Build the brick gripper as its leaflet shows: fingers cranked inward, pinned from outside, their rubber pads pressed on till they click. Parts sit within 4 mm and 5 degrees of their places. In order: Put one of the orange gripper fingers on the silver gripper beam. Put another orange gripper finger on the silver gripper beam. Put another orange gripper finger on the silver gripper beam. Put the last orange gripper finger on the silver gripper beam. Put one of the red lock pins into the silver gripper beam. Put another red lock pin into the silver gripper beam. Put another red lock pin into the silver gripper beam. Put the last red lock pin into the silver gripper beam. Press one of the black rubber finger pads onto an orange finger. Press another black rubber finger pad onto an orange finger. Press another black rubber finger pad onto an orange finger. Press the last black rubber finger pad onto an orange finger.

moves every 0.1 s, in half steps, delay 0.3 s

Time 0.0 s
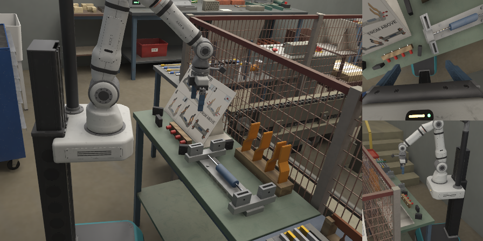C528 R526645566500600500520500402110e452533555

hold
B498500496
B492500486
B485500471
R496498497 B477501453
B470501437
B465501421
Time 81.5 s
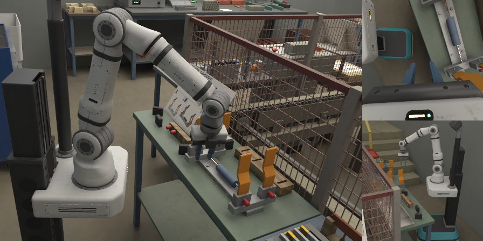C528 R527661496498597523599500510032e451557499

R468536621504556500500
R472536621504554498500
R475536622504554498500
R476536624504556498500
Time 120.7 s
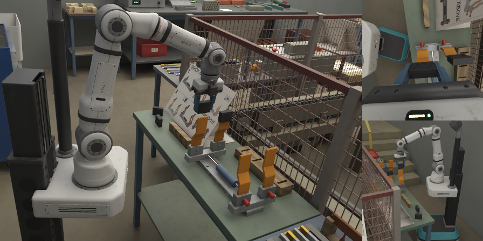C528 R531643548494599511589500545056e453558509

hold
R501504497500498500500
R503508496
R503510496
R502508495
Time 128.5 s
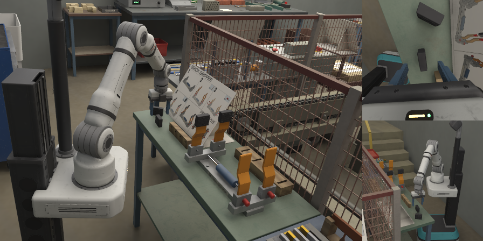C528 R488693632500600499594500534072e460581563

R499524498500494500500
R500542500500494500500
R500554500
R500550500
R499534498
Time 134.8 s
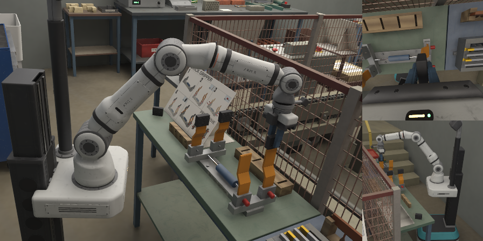C528 R589645496499600500547500412021e498577500

R500512500
R500510500
R499510498
R499512498
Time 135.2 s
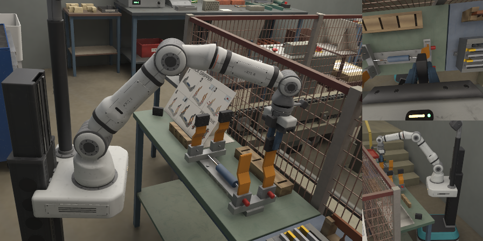C528 R589648496499600500547500411021e498578500

R499510498
R499510498
R501510497
R501512497
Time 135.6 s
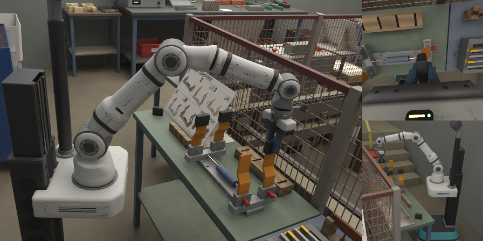C528 R589650496499600500547500411021e498578500

R501512497
R499510498
R500510500
R498510501
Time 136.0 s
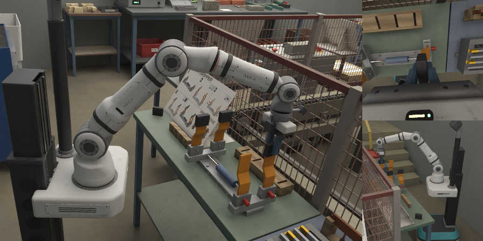C528 R589653496499600500547500411021e499578500

R498512501
R500510500
R500512500
R500516500
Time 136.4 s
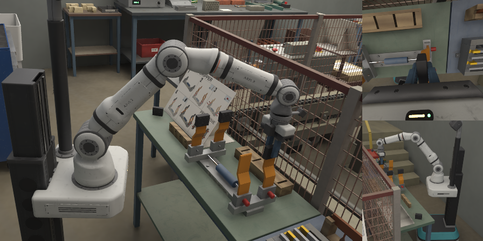C528 R589655496499600500546500411021e499579500

hold
R499516498
hold
hold
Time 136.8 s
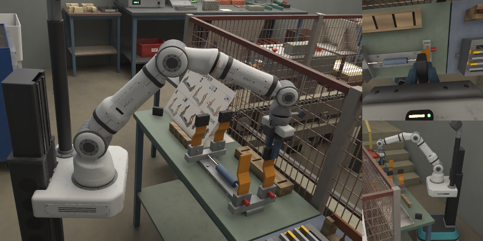C528 R589656496500600499547499411021e499579500

R500510500504500503500
R500504500506500504500
R498502501506500504500
R497500504508500503500
hold
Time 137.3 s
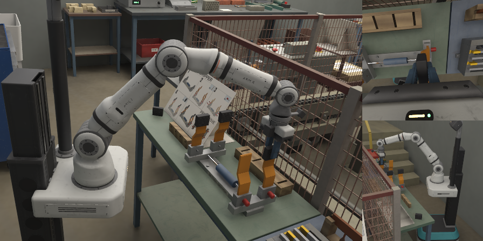C528 R589655495499600500547501412021e499579500

hold
R497500504503500501500
R497502504500500500500
hold
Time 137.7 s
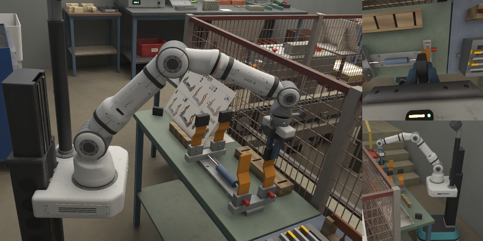C528 R589655495499600501547502411021e500579499

hold
hold
R499502503501500502521
hold
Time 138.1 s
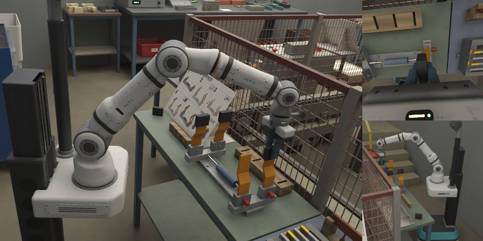C528 R589655496499600501546501411021e499579500

hold
hold
hold
hold
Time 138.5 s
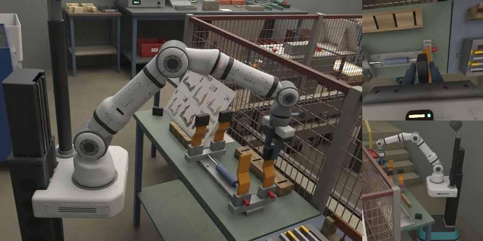C528 R589656496498600501546501411042e500579500

R499492498
R499480498
R500464500
R501448502
R492442512
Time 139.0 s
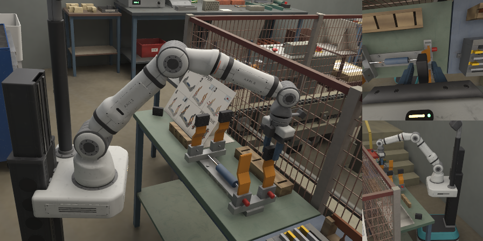C528 R589655496498600501546502411042e499579499

R479446530
R459456554
R442466580
R429476595
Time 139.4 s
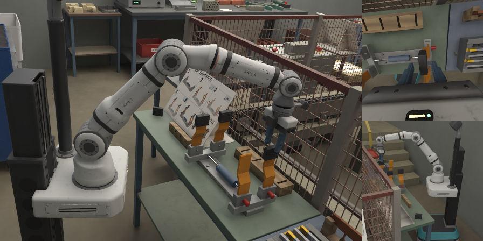C528 R588644497498600501546502411042e496576501

R426486601
R426494603
R426500603
R425504603503502501500
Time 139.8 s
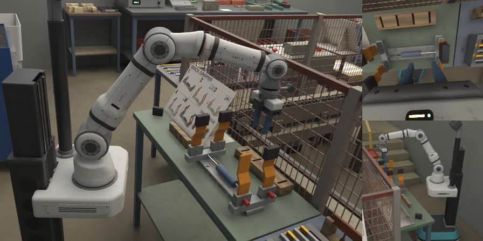C528 R573638517499600500546501411042e483568507

R425508603503504501500
R429514604500508500500
R429522604500514500500
R431528603503518501500
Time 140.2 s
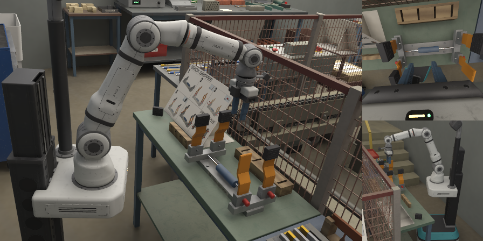C528 R559638536499600501545501411042e471563513

R433534602503520501500
R437540602500522500500
R440546603500524500500
R440548603503524501500
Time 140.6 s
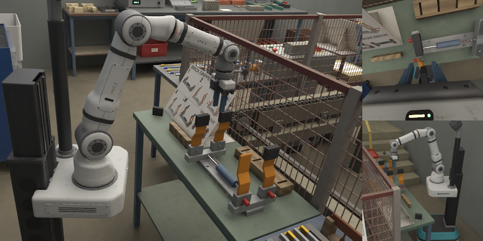C528 R544643558499600501536501407042e465562518

R442550602503522501500
R443548604501522502500
R443548604500522500500
R443546604502524499500
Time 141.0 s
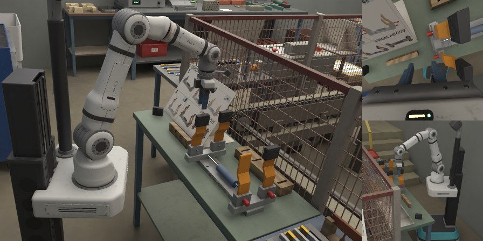C528 R531653580499600501519501402042e464563526

R443546604503524501500
R443544604503522501500
R441544605500522500500
R441544605500520500500
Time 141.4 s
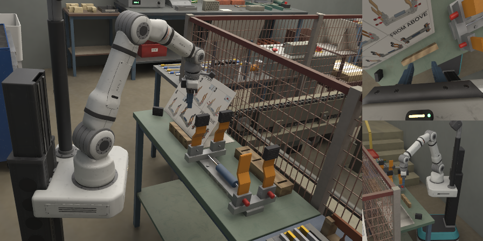C528 R518663602500600500502500400042e465568539

R442544607503514501500
R443546606503510501500
R443546604
R443548601
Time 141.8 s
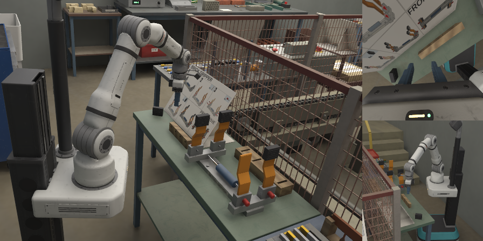C528 R505672624500600500487500401042e464575554

R445548600
R451546589
R460546571
R474540548
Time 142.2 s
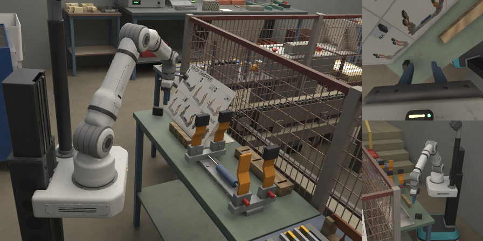C528 R493682646500600500484500401042e462587570

R489532523
R497520508
R501508502
R502502499
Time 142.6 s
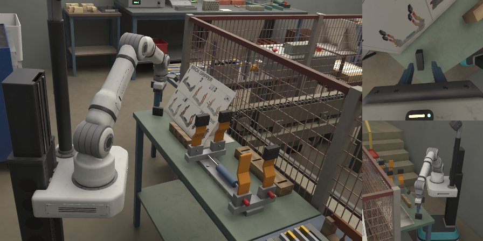C528 R485692659500600500484500401042e460596579

hold
hold
hold
R501512502
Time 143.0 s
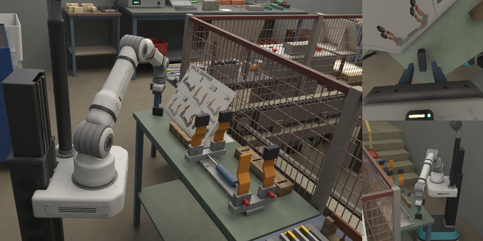C528 R485693659500600501484501401042e460596579

R502524504
R502542504
R501552502499500498500
R499548498
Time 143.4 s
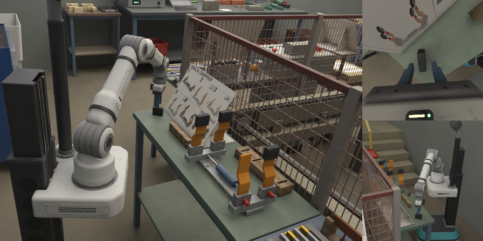C528 R486696660500600501484501401042e460598580

R497534499
R500516500
hold
hold
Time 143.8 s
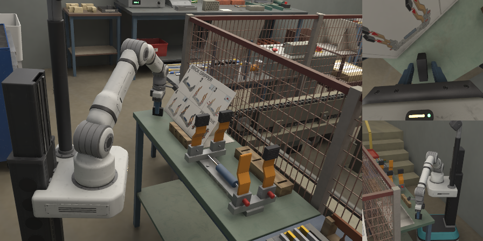C528 R486704660500600500484500401042e461602583

R499498498
R499498498500500500460
R500500500498500501460
R500500500498500501460
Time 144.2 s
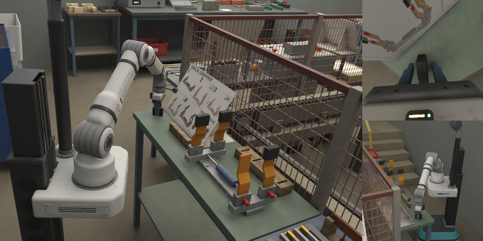C528 R486706660501600500484500401042e461602583

R500500500500500500467
hold
hold
R500498500
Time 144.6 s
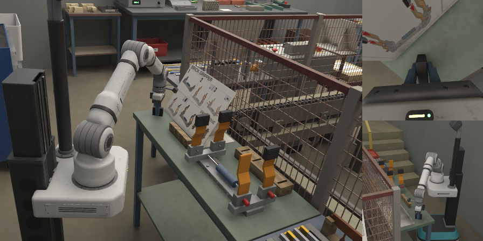C528 R486706660500600500484500401022e461603583

R500486500
R502472499
R506452489
R512438474
R526426446
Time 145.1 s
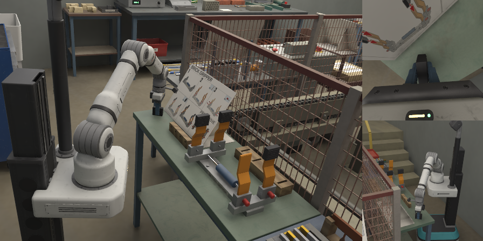C528 R486704660500600500484500401021e461601582

R537426423500498500500
R545428406500494500500
R548432400498490501500
R551436397498484501500
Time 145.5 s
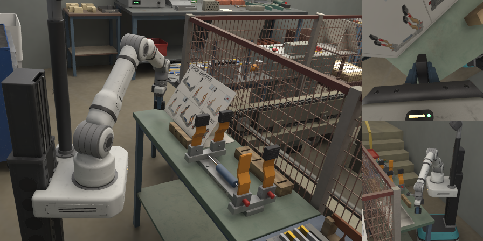C528 R490691652500600500485500401021e462589572

R550438395498480501500
R550440393497478499500
R550442393497478499500
R551442392498478501500
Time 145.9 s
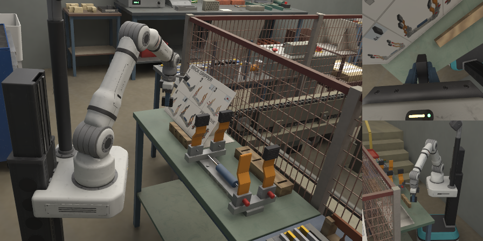C528 R501675628500600501495501400021e463575554

R550442390498478501500
R550442390499476498500
R548444389499476498500
R548444389497478499500
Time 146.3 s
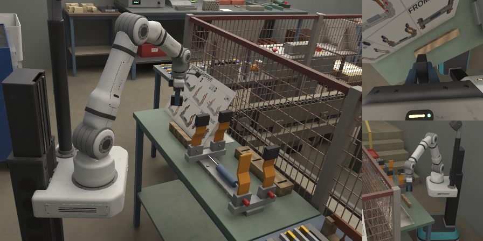C528 R511664608499600501510501400021e462566537

R550444389497478499500
R550446389497478499500
R546448386498478501500
R548452385498478501500
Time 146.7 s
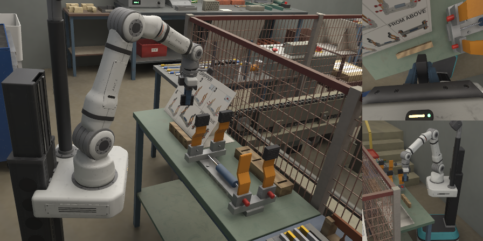C528 R521652584500600501526501403021e458561522

R550456384497482499500
R551462382497486499500
R550468380497490499500
R552474379
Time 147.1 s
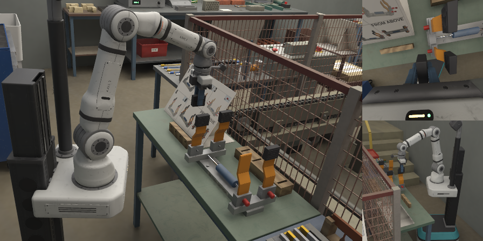C528 R532641557500600501542501409021e455559513

R554482380
R556490379
R555496377
R557502376
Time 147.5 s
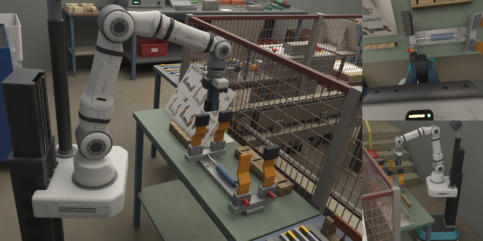C528 R541635535500600500546500411021e456558508

R558506378
R558512383
R556518388
R546522404
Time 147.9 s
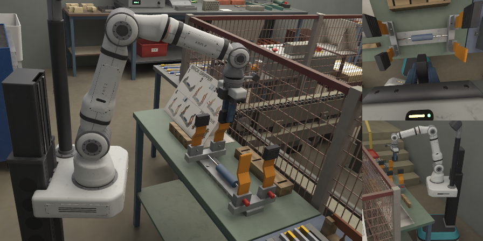C528 R554635506500600500546500411021e464560503

R536524426
R522524457
R509524482
R502514495
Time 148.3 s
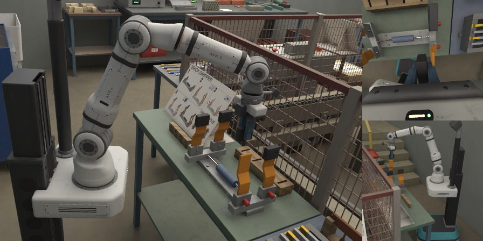C528 R564639487500600500546500411021e474564498

hold
hold
hold
R500500500
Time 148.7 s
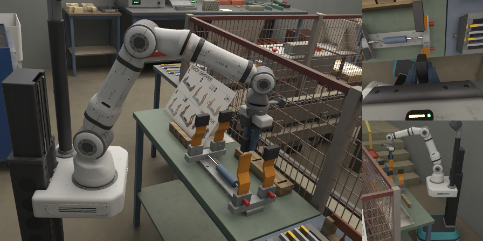C528 R565642484500600500546500411021e476565497

R498504501
R496508500
R496510500
R496510500
R496510500
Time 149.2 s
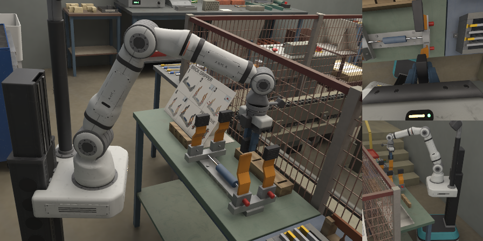C528 R565644484500600500546500411021e476565497

R497510499
R499510498
R500510500
R500510500
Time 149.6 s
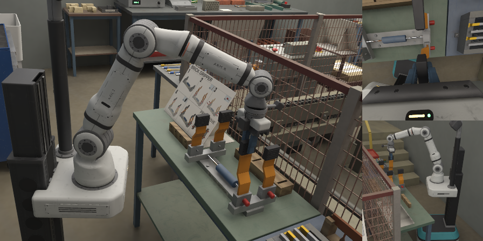C528 R564646484500600500546500411021e476565497

R498512501
R500512500
R500510500
R499510498
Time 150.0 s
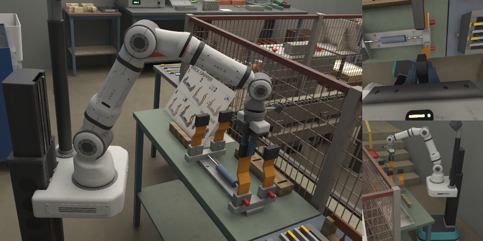C528 R564648484500600500546500411021e476565497

R501512497
R501512497
R501510497
R499510498
